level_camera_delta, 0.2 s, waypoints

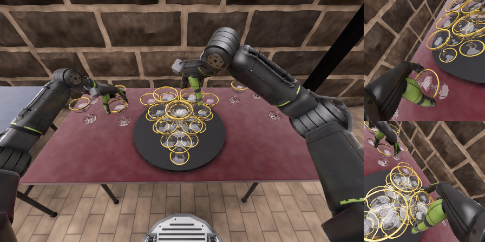R 36 323 423, 3 100 1, -44 0 90, 96, tips 16 -12 123, 24 105 124, 7 107 126, -10 40 66, -21 39 59. L -310 454 503, 0 100 1, -56 1 -83, 82, tips 15 0 125, 24 -97 126, 6 -97 125, -10 -42 56, -22 -42 51. Base. Head 0 48. Camera 546, 0 75 67, 100 0 0

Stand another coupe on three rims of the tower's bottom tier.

R502480501500500500500t500499500i500500500m500500500r500500499l501500499 L502477500500502500485t500489501i500506501m500506500r500499499l500500500 E500501
